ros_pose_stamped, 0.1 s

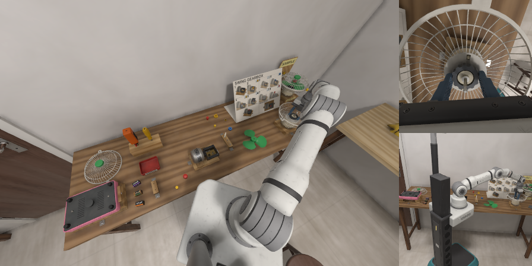R 755 -260 124, 0 0 -100, -56 -83 0, 49. Base. Head 17 56. Camera -8 171 795, 54 17 -82, 30 -96 0
pose: {position: {x: 0.7548, y: -0.2602, z: 0.1241}, orientation: {x: -0.955, y: 0.295, z: 0.000, w: 0.000}}
gripper: {position: 0.0493}
base: {forward: 0.0000, left: 0.0000, turn_left: 0.000}
head: {pan: 0.300, tilt: 0.970}

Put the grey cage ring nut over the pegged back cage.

pose: {position: {x: 0.7548, y: -0.2593, z: 0.1227}, orientation: {x: -0.921, y: 0.389, z: 0.000, w: 0.000}}
gripper: {position: 0.0395}
base: {forward: 0.0001, left: 0.0000, turn_left: -0.001}
